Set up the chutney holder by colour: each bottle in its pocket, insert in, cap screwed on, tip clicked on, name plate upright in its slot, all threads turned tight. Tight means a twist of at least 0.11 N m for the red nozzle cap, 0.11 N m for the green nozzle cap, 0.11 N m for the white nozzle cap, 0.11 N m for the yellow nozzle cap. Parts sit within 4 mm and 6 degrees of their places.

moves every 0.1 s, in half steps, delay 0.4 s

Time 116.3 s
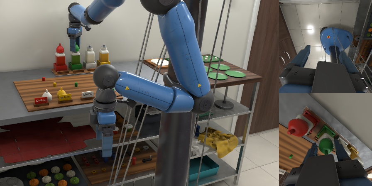C522 R416639736500600499512501599056e452574665 L482645482500600500473500596094e557608503

hold
hold
R502500499500506500500
R502500499500526500500
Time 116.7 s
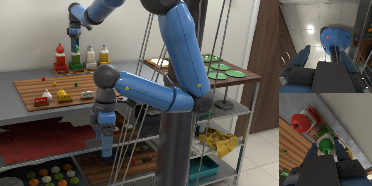C522 R416639736499600500508500600055e453574665 L482645482500600500473500596094e557608503

R502500499499552498496
R500500500499576498500
R500500500500594500500
R502500499500602500500
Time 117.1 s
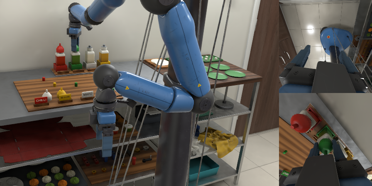C522 R416639736499600500512500599043e453574664 L482645482500600500473500596094e557608503

R502500499500602500500
R502500499500602500500
R502500499499602498500
R500500497499602498500
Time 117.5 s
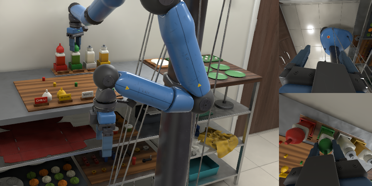C522 R416639736499600500567500574043e453574664 L482645482500600500473500596094e557608503

R499500498500602500500
R500500500500602500500
R502498499500602500500
R500498497500602500500
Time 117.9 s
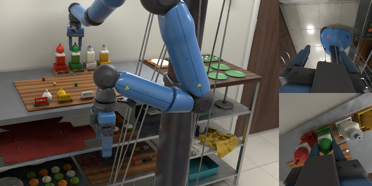C522 R416640736499600500600501506043e453575664 L482645482500600500473500596094e557608503

R499498498499600498500
R499498498497586500500
R503498500500566500500
R504498499500538500500
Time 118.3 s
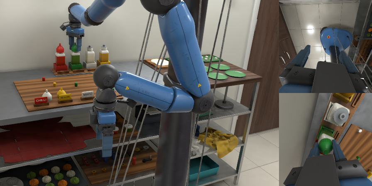C522 R417640736500600501576501434043e453575664 L482645482500600500473500596094e557608503

hold
R503498497500504500500
hold
hold
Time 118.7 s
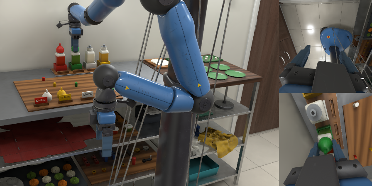C522 R416640736500600500529500404043e452574664 L482645482500600500473500596094e557608503

R504500499500490500500
R504500499500482500516
R502500499500486500500
hold
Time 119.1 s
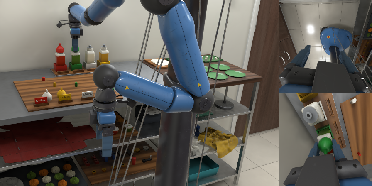C522 R416640736500600500526500403043e452574664 L482645482500600500473500596094e557608503

hold
hold
R500500500
R500496500
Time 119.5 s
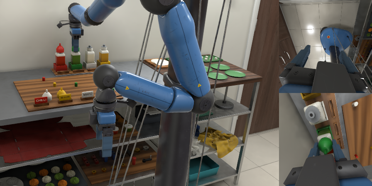C522 R416640736500600500534501406043e452575664 L482645482500600500473500596094e557608503

R500478500
R499456498500498500500
R493436488503486500500
R480426473506472501500
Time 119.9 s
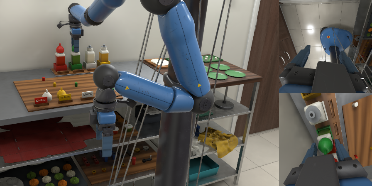C522 R416640736500600500535500406059e452575664 L482645482500600500473500596094e557608503

R461436447508456504500
R444454419512444505504
R435476403517434504500
R433492397519428505500
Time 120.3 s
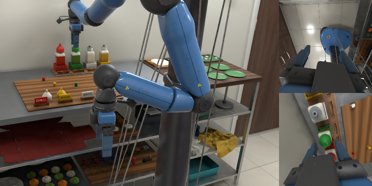C522 R415629734499600502541502409059e452578661 L482645482500600500473500596094e557608503

R435502396518422503500
R436508394518416500500
R441512393517412499500
R442516392517410496500
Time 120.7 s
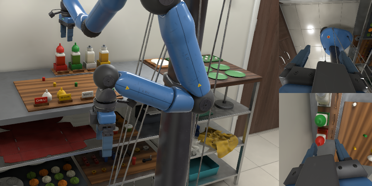C522 R403620716493599512576513436059e450592646 L482645482500600500473500596094e557608503

R444518391516408494500
R447520388514408491500
R451524387513408487500
R455526386510410484500
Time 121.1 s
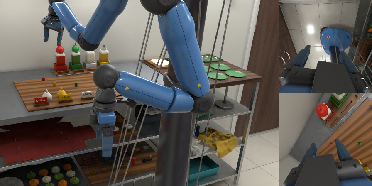C522 R390622693483597518598518497063e450602630 L482645482500600500473500596094e557608503

R460526385507410484500
R464528384503412482500
R470532385502416480500
R474534384500420482500
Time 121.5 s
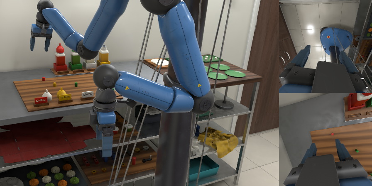C522 R378627668479597515577507563063e450606619 L482645482500600500473500596094e557608503

R481538383498426481500
R487542386498434481500
R495548400497444484500
R502554418497456490500
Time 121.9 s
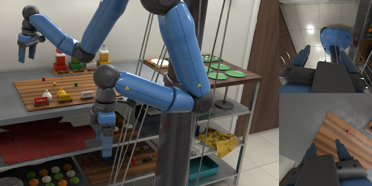C522 R371634642486599506522497597063e447607610 L482645482500600500473500596094e557608503

R503550451498472494500
R503540479497484497500
R503522495
R502508499500498500500
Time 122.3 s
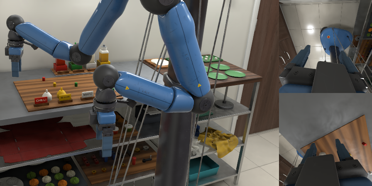C522 R369644619498600501475499597063e446607603 L482645481500600500473500596094e557608503

hold
hold
B499500500
B493499502
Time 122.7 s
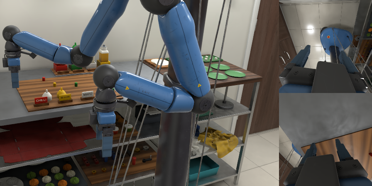C522 R369651614500600499464501593063e447608602 L482645482500600500473500596094e557608503

B482497505
B469494508
B457492510
R511492507 B449490513
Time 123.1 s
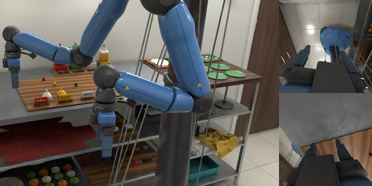C522 R369651614500600500464500593063e448608602 L483645482500600500473500596094e558608503

B443489515
B439488515
B439488515
B443488515
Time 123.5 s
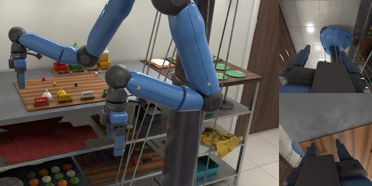C522 R381652616501600500461500592063e462608608 L497645487500600500470500595094e575608512

B448489514
B455491512
B464494509
B476496506
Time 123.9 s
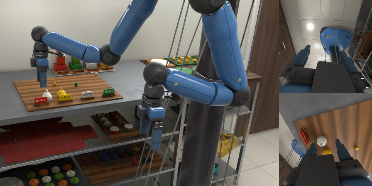C522 R403651623500600500457500590063e483608617 L526645499500600500466500594094e601608527

B489498503
hold
hold
hold
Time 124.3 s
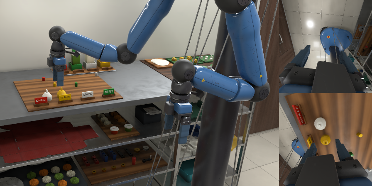C522 R418651628500600499454500589063e496608624 L545645508499600500463500593094e616607537

hold
hold
hold
hold
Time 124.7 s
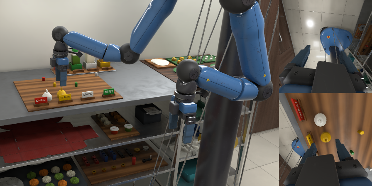C522 R417651627500600500454500589063e496608624 L545645508500600500462500593094e616608538

hold
hold
hold
hold
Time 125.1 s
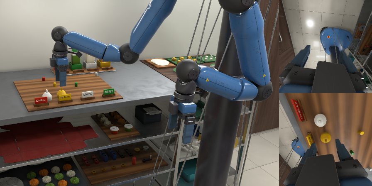C522 R418651628500600500454500589063e496608624 L546645509500600500462500593094e617608538

hold
hold
hold
R500498500500498500500
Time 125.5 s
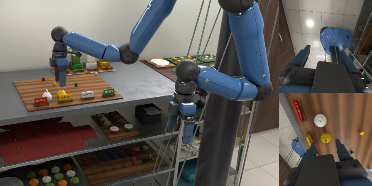C522 R418651628500600500454500589063e496608624 L545645508500600500462500593094e617608538

R500484500501490502500
R502470496500482503500
R506472492500476503500
R510480490501472502500
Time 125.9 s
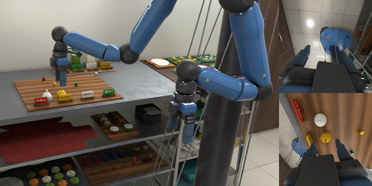C522 R418651628500600500454500589063e496608624 L545645509500600500462500593094e617608538

R508494488501474502500
R506508492500474500500
R500522503500468497500
R493532514500462497500
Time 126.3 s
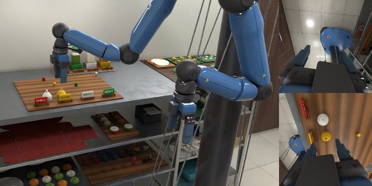C522 R419646627498600500441499581063e497608623 L545645509500600500462500593094e617608538

R490534513500468497500
R495528509500480497500
R497516505
R498504501500498500500
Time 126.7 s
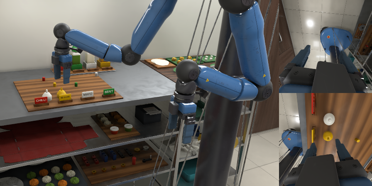C522 R419649626499600500424499565063e498608623 L545645508500600500462500593094e617608538

hold
hold
R502512499
R503526500500500503500
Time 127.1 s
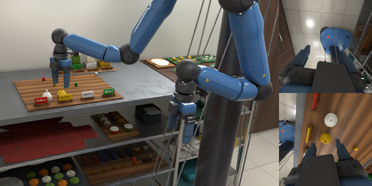C522 R418654628501600500416501554063e497608624 L545645509500600500462500593094e617608538

R503536500
R500542500
R500542500
R502538499
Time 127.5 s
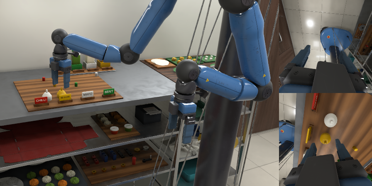C522 R418656628500600500416500554063e498608624 L545645509500600500462500593094e617608538

R502526499
R500514500500500500477
R500506500
hold
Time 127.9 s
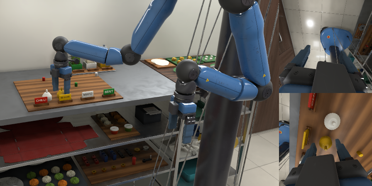C522 R419665628500600500416500554063e499609624 L545645509500600500462500593094e617608538

hold
hold
hold
R500496500
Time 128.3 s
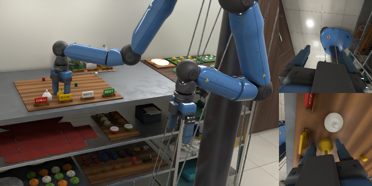C522 R419668628500600500416500554053e499609624 L545645509500600500462500593094e617608538

R500478503500500500497
R503456510
R509436536501498502500
R515424565501494504500
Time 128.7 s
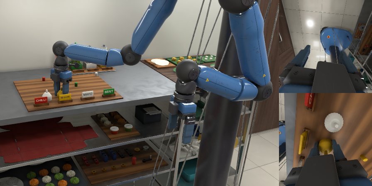C522 R419667628500600500416500554042e499609624 L545645509500600500462500593094e617608538

R518430591501494504500
R520444606501494504500
R519456614504492505500
R517462618504492505500
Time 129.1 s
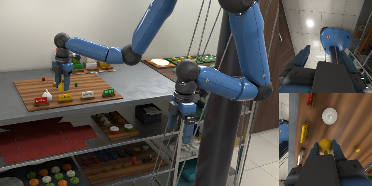C522 R420654635498600500415498552042e500609626 L545645508500600500462500593094e617608538

R518466620504492505500
R518468620505492503500
R520470621506492501500
R520468621506492501500
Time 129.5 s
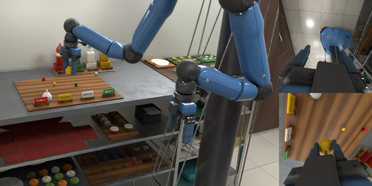C522 R424644660494600501412494548042e500609635 L545645509500600500462500593094e617608538

R521468620504492499500
R523468619503490497500
R526466616502490496500
R530464615502492496500
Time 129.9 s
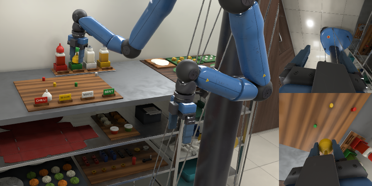C522 R429637687492600504410491542042e498605646 L545645508500600500462500593094e617608538

R536464613499492496500
R540464612499492496500
R545466611499492496500
R551470609498492494500
